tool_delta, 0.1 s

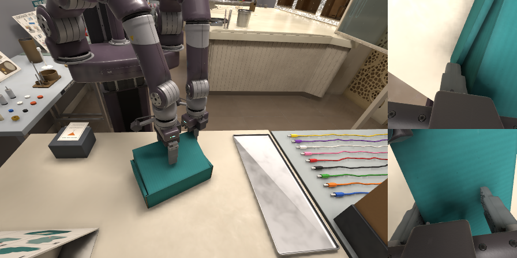R -66 465 430, 0 100 0, 50 0 -86, 82. L 27 493 531, 0 100 0, -76 0 -65, 0. Base. Camera 581, 4 64 77, 100 -6 0

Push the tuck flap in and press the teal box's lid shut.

R500495514507500500498 L510495487500500505501
